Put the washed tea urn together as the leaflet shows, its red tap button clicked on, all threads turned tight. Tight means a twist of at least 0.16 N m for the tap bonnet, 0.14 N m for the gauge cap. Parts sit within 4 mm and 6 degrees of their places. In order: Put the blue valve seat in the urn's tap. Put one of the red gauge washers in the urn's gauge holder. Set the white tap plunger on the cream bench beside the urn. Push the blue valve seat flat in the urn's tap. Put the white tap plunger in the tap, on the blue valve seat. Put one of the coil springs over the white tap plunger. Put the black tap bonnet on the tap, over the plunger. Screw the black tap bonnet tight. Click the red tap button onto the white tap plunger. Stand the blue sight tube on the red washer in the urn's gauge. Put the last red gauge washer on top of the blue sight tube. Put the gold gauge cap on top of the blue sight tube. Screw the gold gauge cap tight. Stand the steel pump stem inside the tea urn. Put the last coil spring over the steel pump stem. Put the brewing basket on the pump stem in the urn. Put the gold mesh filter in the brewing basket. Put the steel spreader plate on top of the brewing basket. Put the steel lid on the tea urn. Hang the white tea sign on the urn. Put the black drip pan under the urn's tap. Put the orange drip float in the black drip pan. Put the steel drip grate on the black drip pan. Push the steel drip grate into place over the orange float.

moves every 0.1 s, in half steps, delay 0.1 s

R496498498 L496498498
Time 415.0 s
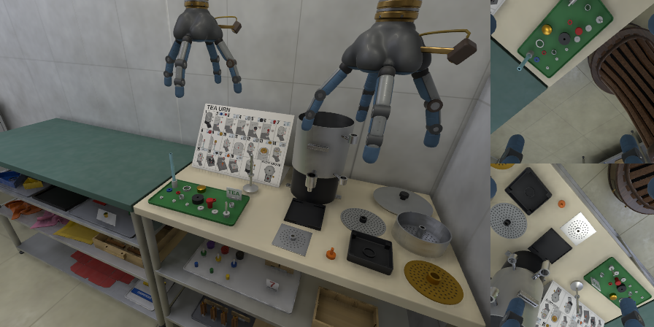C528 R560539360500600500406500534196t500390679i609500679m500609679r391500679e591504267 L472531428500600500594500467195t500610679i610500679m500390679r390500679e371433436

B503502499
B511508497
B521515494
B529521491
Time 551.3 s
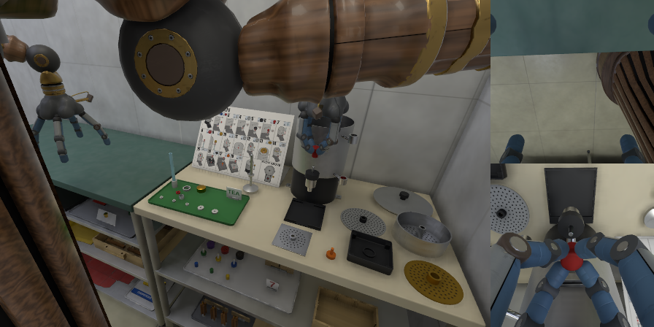C528 R557575417503600508463494593018t500481678i518500678m500519678r481500678e598495316 L349590451500600501594500533195t500610679i610500679m500390679r390500679e272476395

R499506497
hold
hold
hold
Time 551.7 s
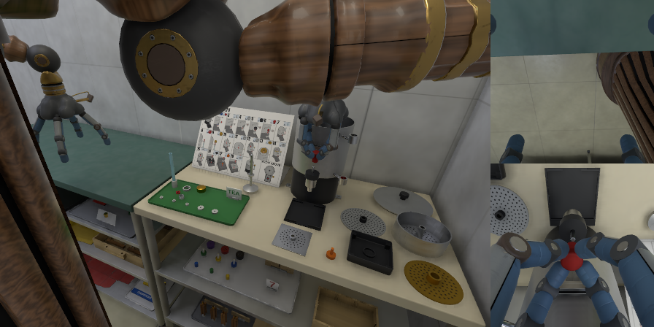C528 R557577417503600508463494593018t500481678i518500678m500519678r481500678e598495316 L349590451500600501594500533195t500610679i610500679m500390679r390500679e272476395

hold
R499514497
R499526497e501514509
R499526497e501512509
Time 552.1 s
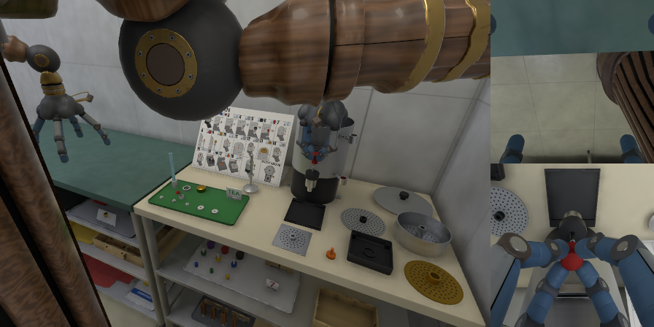C528 R557580416504600508463494593018t500481678i518500678m500519678r481500678e598497317 L349590451500600501594500533195t500610679i610500679m500390679r390500679e272476395

R498520499e501512509
R499512497e499510506
Re499502502
hold
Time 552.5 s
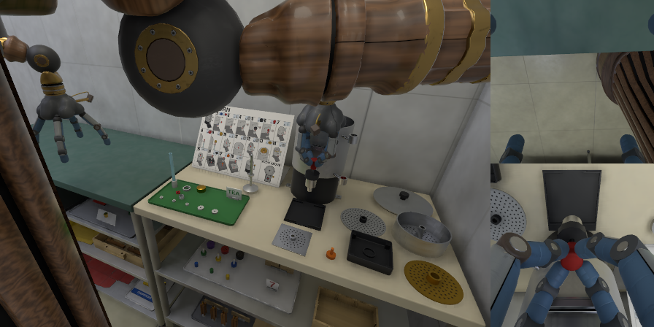C528 R557583417503600508463494593018t500481678i518500678m500519678r481500678e599498317 L349590451500600501594500533195t500610679i610500679m500390679r390500679e272476395

hold
hold
hold
R498502499
R500514500
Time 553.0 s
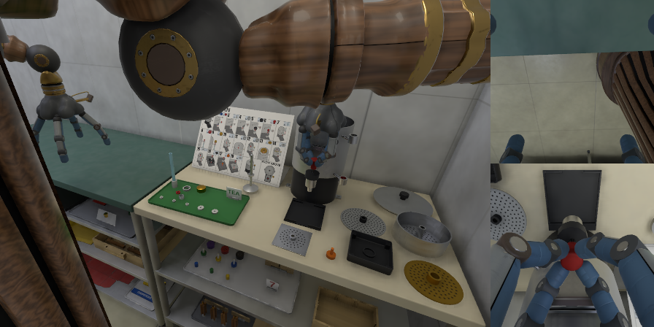C528 R557583417504600508463494593018t500481678i518500678m500519678r481500678e598498317 L349590451500600501594500533195t500610679i610500679m500390679r390500679e272476395

R502526501
R502528501
R500526500
R501526498m500467478r532500478
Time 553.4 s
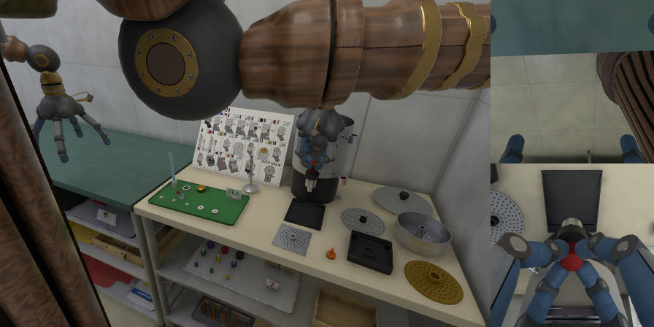C528 R557587417504600508463494593018t500482678i518500678m500519678r480500678e599501318 L349590451500600501594500533195t500610679i610500679m500390679r390500679e272476396

R501522498
R503510499
R503498499
R501498498
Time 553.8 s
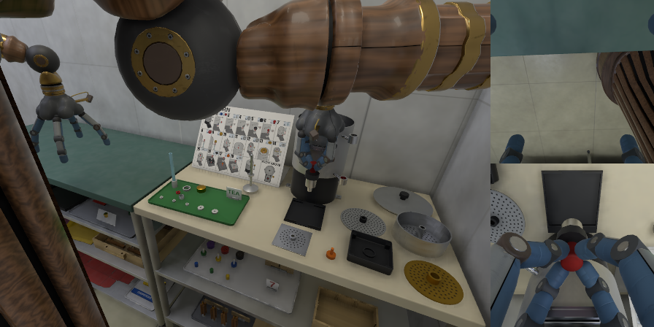C528 R557587417504600508463494593018t500482678i518500678m500519678r480501678e599501318 L349591451500600501594500533195t500610679i610500679m500390679r390500679e272477396

R501498498
hold
hold
Rt500516490i475500484m499474483r525499484
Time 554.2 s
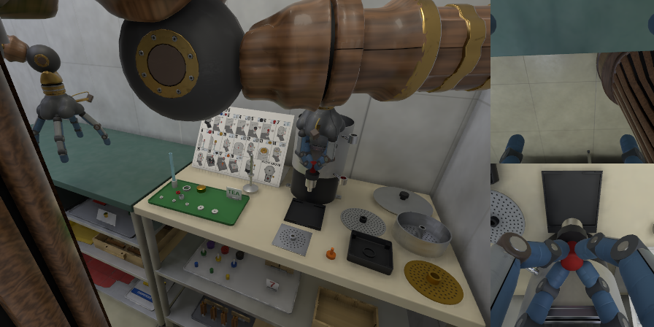C528 R557586417503600508463494593018t500482678i518500678m501519679r480501678e599501318 L349590451500600501594500533195t500610679i610500679m500390679r390500679e272476395

Rt500506497i491500495m500491495r509500495
Rt500499500i501500500m500501500r499500500
Rt500499500r499500500
Rt500498500i501500500m500501500r498500500
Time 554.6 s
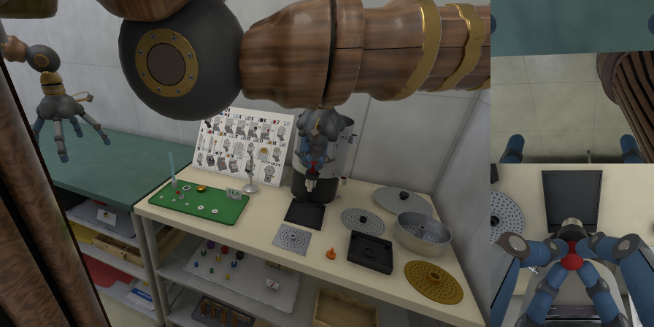C528 R557586417503600508463494593022t500480678i520500678m501521679r478501679e599501318 L349590451500600501594500533195t500610679i610500679m500390679r390500679e272476395

R499500497500500500500t500498499i501500499m500502499r498500499
Rt500496499i503500499m500504499r496501499e499494506
Ri504500500r496501500
Rt500499500i503500500r496501500
R500498500
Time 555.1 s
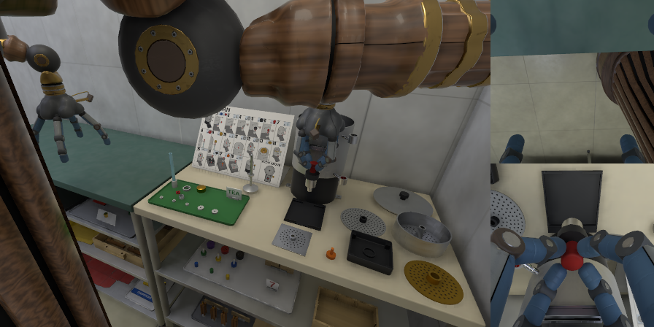C528 R557587417503600508463494593029t500476677i523500678m501524678r475500678e599500318 L349590451500600501594500533195t500610679i610500679m500390679r390500679e272476396

Rr498501500
hold
Rr498502501
hold
Rm499499500
R501496498t500500501i500500501m499498501r499501501
R499476497t500499502i501500501m499500501r500500501
R495454496t500508496i487500493m499486493r514500493
R481454498t500523487i466500479m500466478r534500479
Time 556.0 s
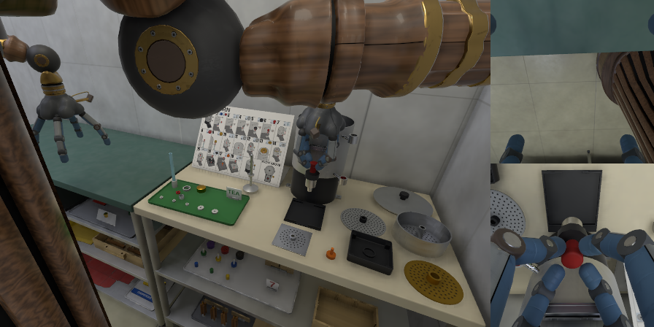C528 R557583417503600508463494593029t500476679i524500678m500524679r474500679e599497317 L349590451500600501594500533195t500610679i610500679m500390679r390500679e272476396

R465466507t500534475i453500462m500453461r547500462
R438488517499500502500t500492505i511500507m500510507r490500507e496488555
R415506525497500501500t500491505i511501507m500510506r489501507e494494580
R403512528497500501500t500491505m499510506r489500506e489506596
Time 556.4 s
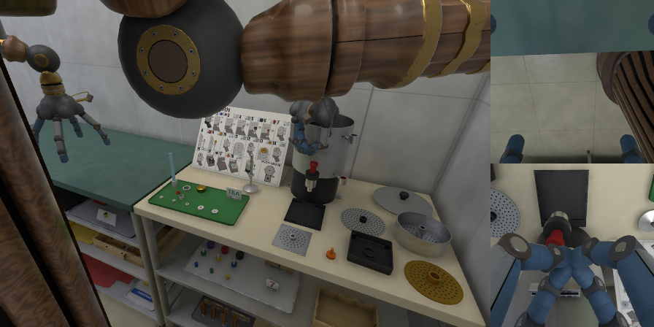C528 R547578420503600508463494593007t500485674i511499673m500511673r488499673e598494328 L349590451500600501594500533195t500610679i610500679m500390679r390500679e272476395

R400510531t500495503i508500504m500509504r492500504e486510598
R399508528499500502500m500505503e481512601
R399506528497500501500i503500502r498501502e475510604
R399506528e468512606
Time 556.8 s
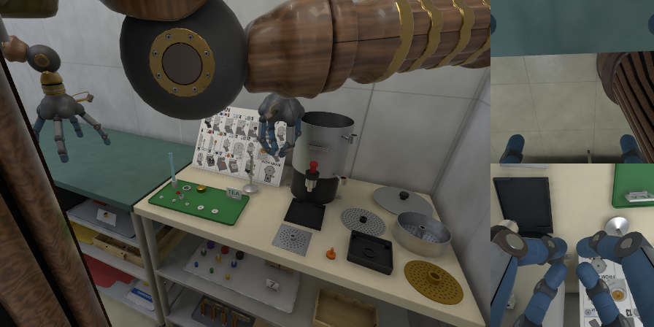C528 R524580427503600506464496593025t500478679i522499678m500522679r478499678e593496351 L349590451500600501594500533195t500610679i610500679m500390679r390500679e272476395

R398508530499500502500e463512602
R400508531498500504500e455512600
R400508529e449510598
R399506528499500502500
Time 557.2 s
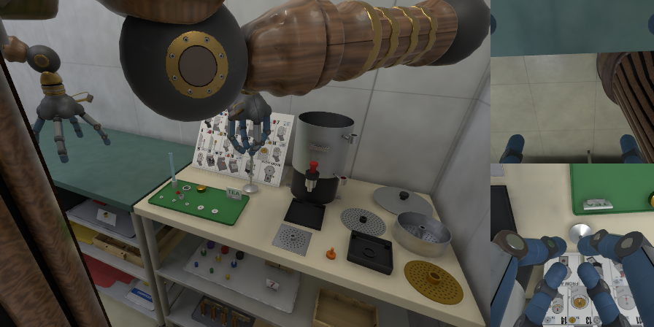C528 R501582434502600504464497593026t500477679i523499679m500523679r478500679e583498375 L349590451500600501594500533195t500610679i610500679m500390679r390500679e272476395

R399508528499500502500
R400508529e431516590
R400506529499498502500e432510582
R400506529e425514579
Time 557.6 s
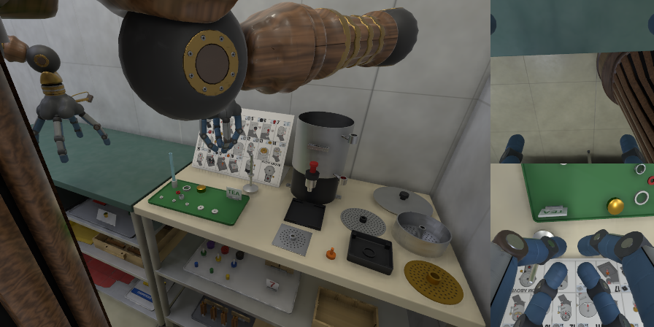C528 R478584441502600502464498593026t500477679i523499679m500523679r478500679e568500395 L349590451500600501594500533195t500610679i610500679m500390679r390500679e272476396

R400508529499500502500e420516574
R400506529498500504500e419514567
R400506529e417514562
R401506527e415514557
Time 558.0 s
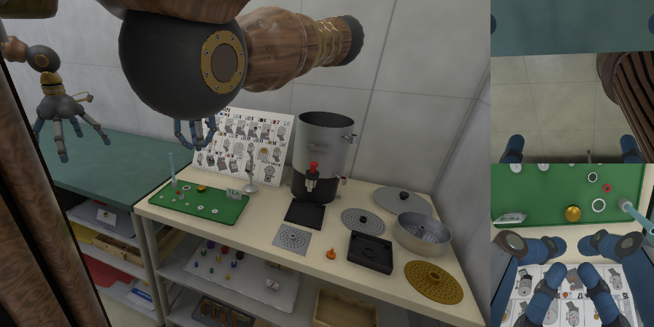C528 R456586449501600500464500593026t500477679i523499679m500523679r478500679e549503411 L349590451500600501594500533195t500610679i610500679m500390679r390500679e272476395

R406506527499500502500e415514551
R426504520e431514538
R448502515e448508524
R476502505
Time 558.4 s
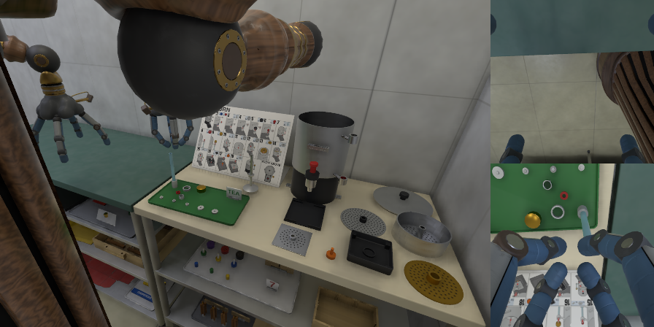C528 R437587454500600499464501593026t500477679i523499679m500523679r478500679e533505420 L349590451500600501594500533195t500610679i610500679m500390679r390500679e272476396

hold
R503496497
hold
R501502498
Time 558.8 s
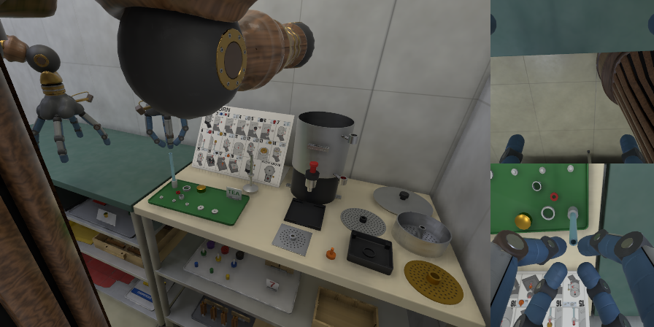C528 R435587455500600500464500593026t500477679i523499679m500523679r478500679e533505420 L349590451500600501594500533195t500610679i610500679m500390679r390500679e272476396

R499522497
R497544497
R498550495
R500544496502500501500e495522502
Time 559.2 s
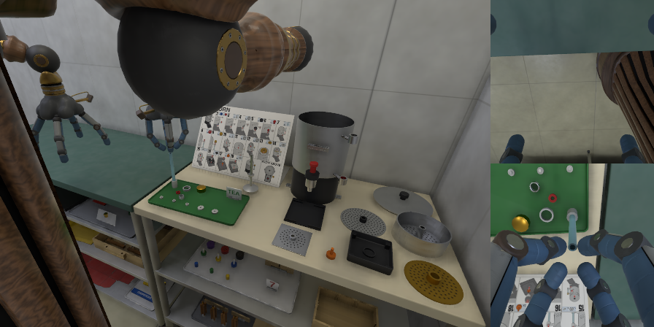C528 R434594455500600499463500593026t500477679i523499679m500523679r478500679e532511420 L349590451500600501594500533195t500610679i610500679m500390679r390500679e272476395

R502524496
hold
R501498498
hold
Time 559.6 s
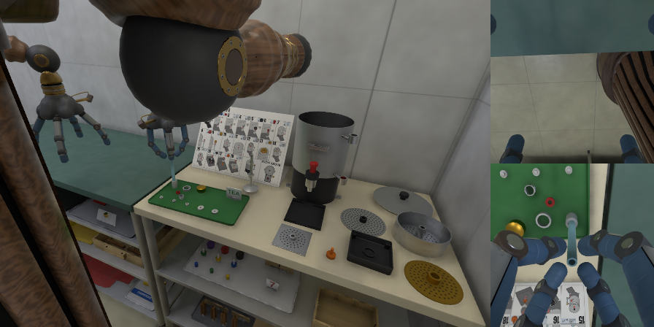C528 R434599455500600500464500593026t500477679i523499679m500523679r478500679e532512420 L349590451500600501594500533195t500610679i610500679m500390679r390500679e272476395

hold
hold
Rt500505500i495501500m500494500r505500500
hold
Rt500505500i494500500m500494500r505500500
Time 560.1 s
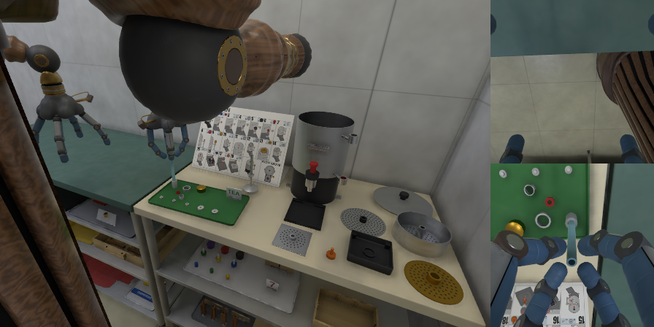C528 R434599455500600500463500593021t500480679i521500679m500521680r479500679e532512420 L349590451500600501594500533195t500610679i610500679m500390679r390500679e272476395

Rt500505500i494500500m500493500r506500500
Rt500505500i494500500m500494500r505500500
Rt500505500i494500499m500493499r506500500
Rt500501499i493500499m500498498r506500499
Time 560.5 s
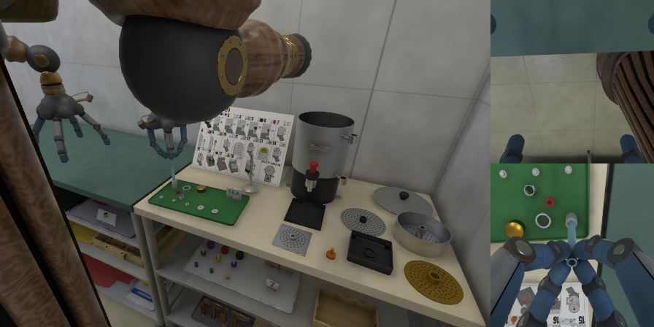C528 R434599455500600500463500593010t500485680i515500680m500514680r485500680e532512420 L349590451500600501594500533195t500610679i610500679m500390679r390500679e272476395

Rt500505497i493500496m500491495r507500496
Rt500512493i483500489m500482489r516500489
Rt500518489i475500482m500473483r525500482
Rt500518489i474501482m500473482r526499482
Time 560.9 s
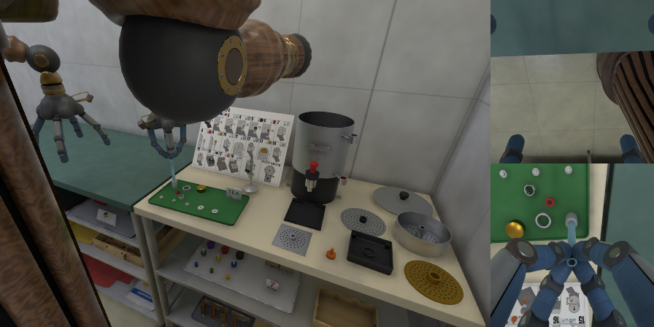C528 R434599455500600500463500593006t500487679i513499679m500512679r487501679e532512420 L349590451500600501594500533195t500610679i610500679m500390679r390500679e272476395

hold
Rm499474483r524499484
hold
Rr524498484
R502484496
R502462496
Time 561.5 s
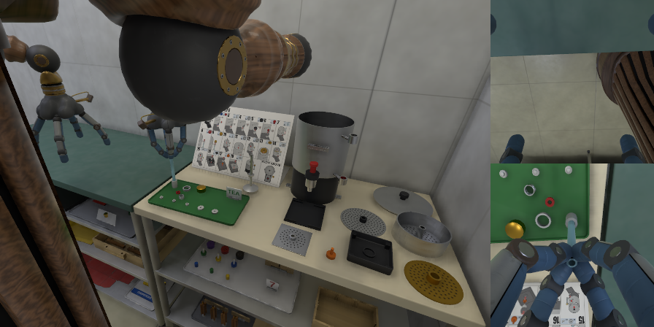C528 R434599455500600500463500593005t500487678i512499679m501512679r488501678e532511420 L349590451500600501594500533195t500610679i610500679m500390679r390500679e272476395

R503444497
R509434495e508466497
R531436489e525458487
R561442480503500499500
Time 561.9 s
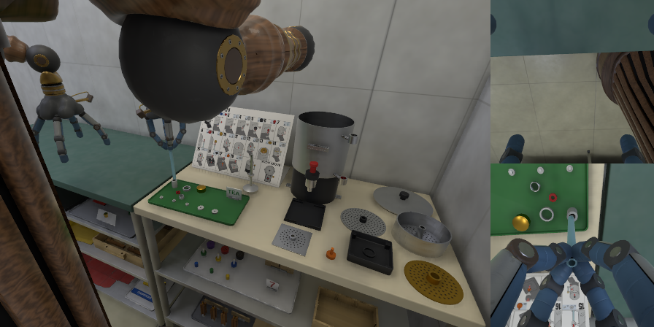C528 R436586454499600500463499593005t500487678i512499679m501512679r488501678e536503419 L349590451500600501594500533195t500610679i610500679m500390679r390500679e272476395

R584448471503500499500
R596452469503500497500i475503483m498474483r524498484e580470452
R599460468503500497500e578470446
R597460468503500497500e576468439
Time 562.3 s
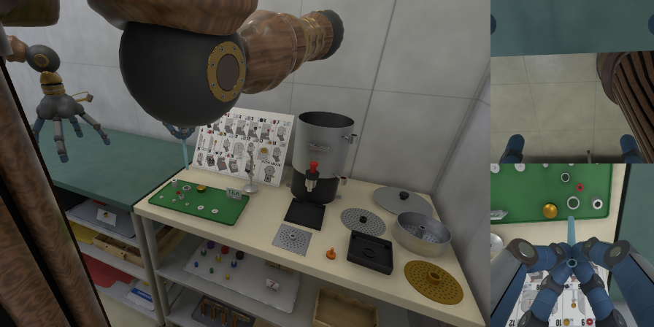C528 R454575449501600504463497593005t500487678i512499679m500512679r488500678e554496407 L349590451500600501594500533195t500610679i610500679m500390679r390500679e272476395

R597462468e574476434
R599458468503500497500e573474427
R599458468e571474422
R599456468503500497500
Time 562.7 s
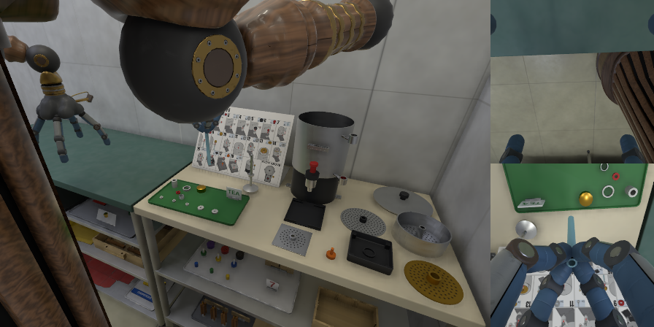C528 R476566442502600507463494593005t500487678i512500679m500512679r488500678e571490390 L349590451500600501594500533195t500610679i610500679m500390679r390500679e272477395

R599456468503500497500
R598458470503502497500e555482413
R598458470e549480410
R597458468502500496500e547484407
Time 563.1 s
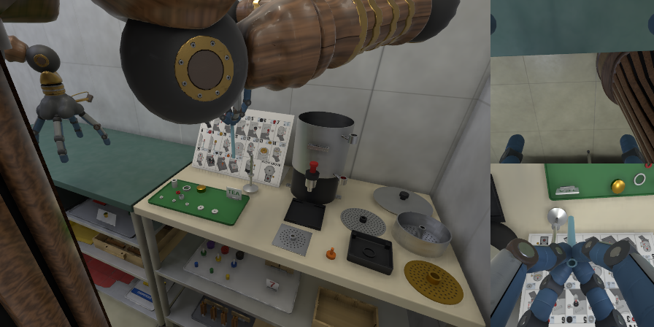C528 R498557436503599510464492593005t500487678i512500679m500512679r488500678e584486369 L349590451500600501594500533195t500610679i610500679m500390679r390500679e272476395

R597458468503500497500e542488403
R596458469503500497500e535490404
R596458469503500497500e530494406
R599458468503500497500t500518489r524497484e523494405
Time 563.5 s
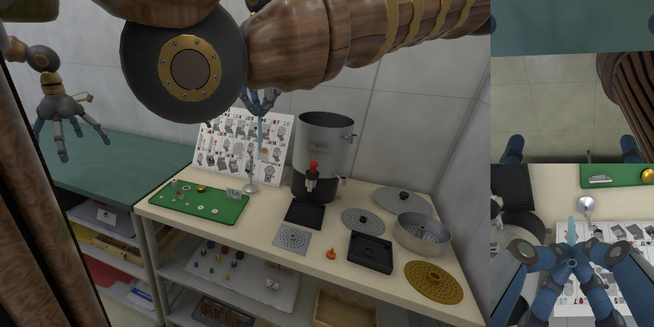C528 R519547430504599513463490592005t500487678i512500679m500512679r488500678e593484346 L349590451500600501594500533195t500610679i610500679m500390679r390500679e272477395

R599458468503500497500
R596456469503500497500
R596456469503502497500
R596456469504502495500e505498422
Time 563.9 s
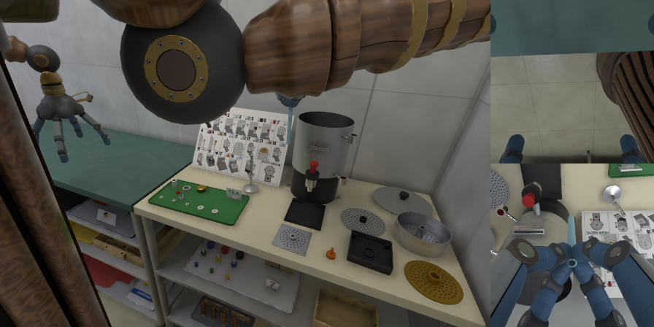C528 R541538423506599516463487592005t500487678i512500679m500512679r488500678e596485325 L349590451500600501594500533195t500610679i610500679m500390679r390500679e272477395

R596456469504500495500e500492424
R596454469503500497500m498475484
R593454470503500497500
R593456470503502497500e495498446
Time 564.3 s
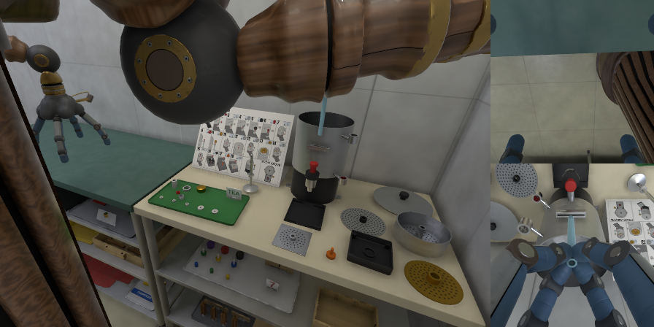C528 R563528417507598519463485592005t500487678i512500679m500512679r488500678e596486308 L349590451500600501594500533195t500610679i610500679m500390679r390500679e272477395

R584466473503502497500
R564484477
R541510485502500496500
R520530493
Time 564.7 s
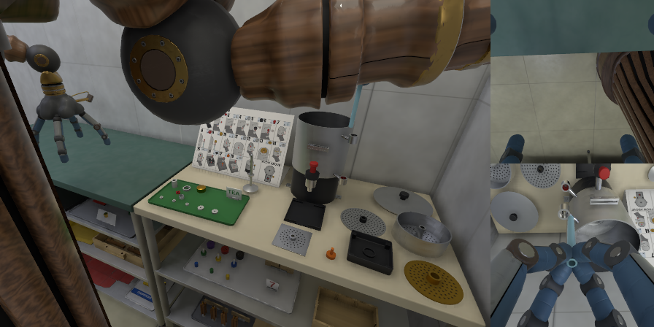C528 R579522412508597521463483591005t500487678i512500679m500512679r488500678e596488300 L349590451500600501594500533195t500610679i610500679m500390679r390500679e272477395

R505530498
R499514497
hold
hold
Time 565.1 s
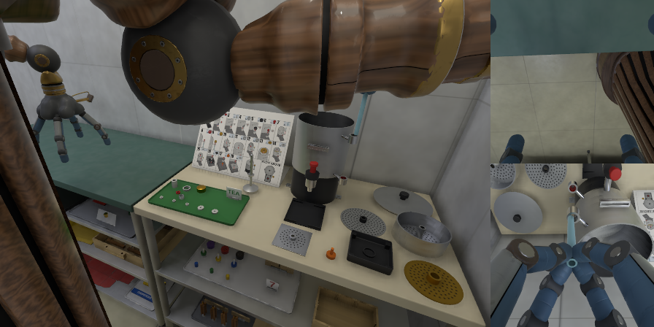C528 R581528411509597521463483591005t500487678i512500679m500512679r488500678e596491299 L349590451500600501594500533195t500610679i610500679m500390679r390500679e272477395

hold
hold
hold
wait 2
R496498498
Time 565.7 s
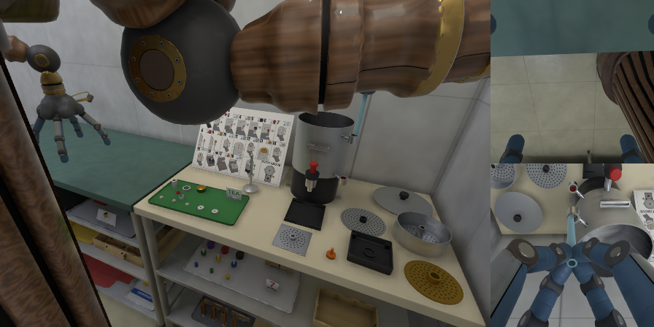C528 R581527411509597521463484591005t500487678i512500679m500512679r488500678e596491299 L349590451500600501594500533195t500610679i610500679m500390679r390500679e272477395

hold
hold
hold
R500508500502500501500e500502500
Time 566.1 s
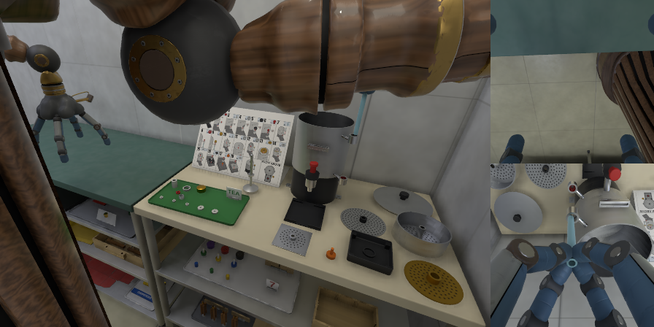C528 R581527411509597521463484591005t500487678i512500679m500512679r488500678e596491299 L349590451500600501594500533195t500610679i610500679m500390679r390500679e272477395

R500514500501498503500
R498514495501498503500
R498510490
R497508492
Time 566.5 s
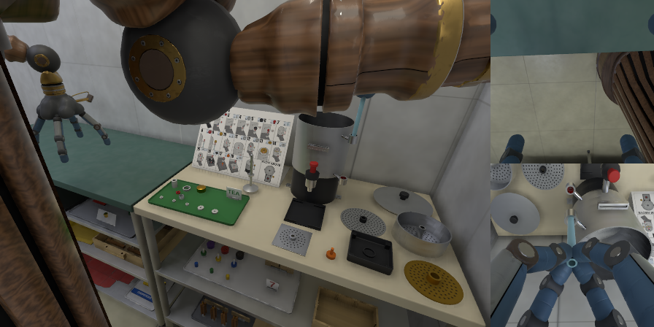C528 R581531411508597522462482591005t500487678i512500679m500512679r488500678e596493298 L349590451500600501594500533195t500610679i610500679m500390679r390500679e272477395

R499508497
R500508500
R502506501
R504502506496500500500
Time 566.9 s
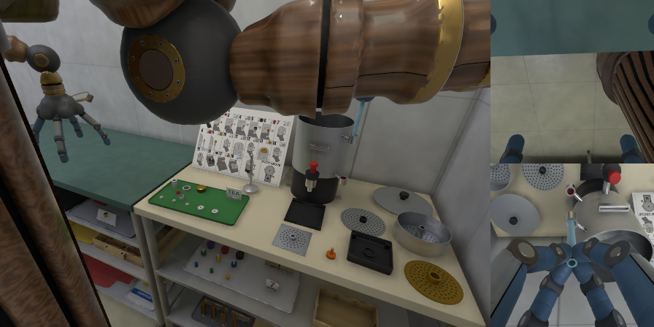C528 R581532411508597522462482591005t500487678i512500679m500512679r488500678e596494298 L349590451500600501594500533195t500610679i610500679m500390679r390500679e272477395

R505498513492500503500
R505498518489500504500
R507498518489500506500
R504498511492500503500
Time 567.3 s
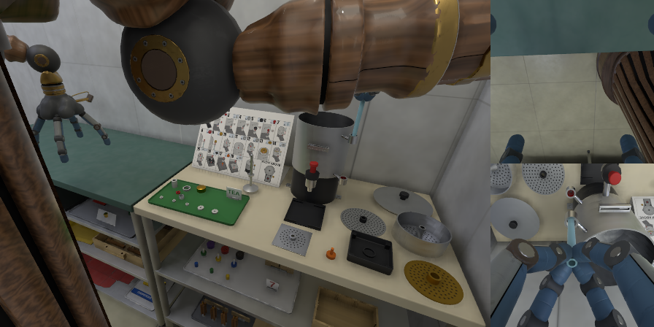C528 R582532415504599515463488592005t500487678i512500679m500512679r488500678e597492306 L349590451500600501594500533195t500610679i610500679m500390679r390500679e272477395

hold
hold
hold
hold
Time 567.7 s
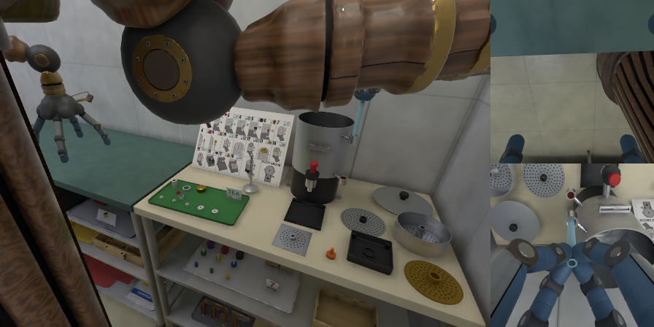C528 R582532415504599514463489592005t500487678i512500679m500512679r488500678e597491307 L349590451500600501594500533195t500610679i610500679m500390679r390500679e272477395

hold
R505508513489500504500e500482530
R509518524481500509500e498464556
R509530524483500508500e496466550
